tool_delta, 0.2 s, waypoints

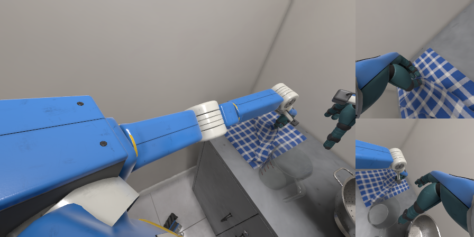R 388 317 244, 0 100 0, 58 0 82, 96, tips 15 -12 123, 21 106 124, 4 106 125. L 453 554 441, -2 100 -1, -90 -2 -44, 10, tips 15 -35 123, 21 -59 125, 4 -63 125. Base. Head 35 49. Camera 1510, 0 75 66, 100 0 0

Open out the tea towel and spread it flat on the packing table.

R500500500500500500500t500500500i500500500 L500500500500500500533t500518501i500482500m500489500
